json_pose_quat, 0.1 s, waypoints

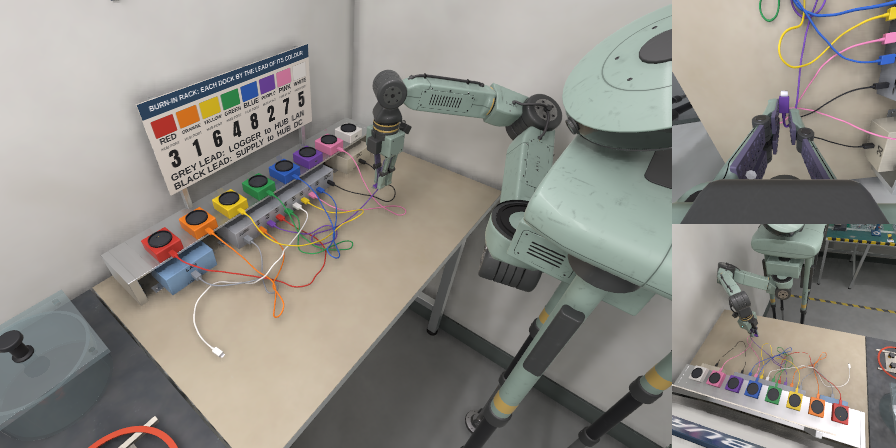R 607 -68 990, 0 0 -100, 99 -16 0, 11. Base. Camera 150 638 1582, 49 -56 -67, -76 -66 -1
{"arm": {"position": [0.607, -0.068, 0.990], "rotation": [0.000, -0.763, -0.647, 0.000], "gripper": 0.011}, "base": [0.000, 0.000, 0.000]}

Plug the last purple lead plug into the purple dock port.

{"arm": {"position": [0.630, -0.071, 0.995], "rotation": [-0.003, -0.849, -0.529, 0.001], "gripper": 0.007}}
